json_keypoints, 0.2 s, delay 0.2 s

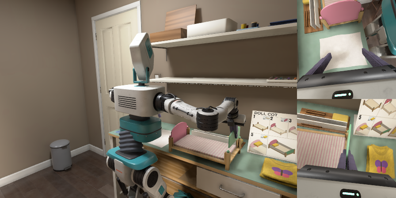R 347 -514 168, 47 2 -88, 4 -100 0, 5. L 330 121 177, 0 -42 -91, -100 0 0, 128. Base. Camera -780 -841 610, 72 67 -18, 67 -74 -4
{"right": {"points": [291.0, -516.1, 274.3, 346.9, -500.8, 168.5, 348.0, -526.2, 168.4]}, "left": {"points": [329.7, 171.4, 285.3, 255.8, 120.6, 176.5, 403.8, 120.5, 176.6]}, "base": [0.0, 0.0, 0.000]}

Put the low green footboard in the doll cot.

{"right": {"points": [303.1, -514.3, 260.9, 351.1, -502.7, 151.1, 351.9, -522.7, 151.2]}, "left": {"points": [329.8, 171.1, 285.9, 255.8, 120.4, 177.1, 403.8, 120.2, 177.2]}, "base": [-0.2, 0.0, 0.000]}
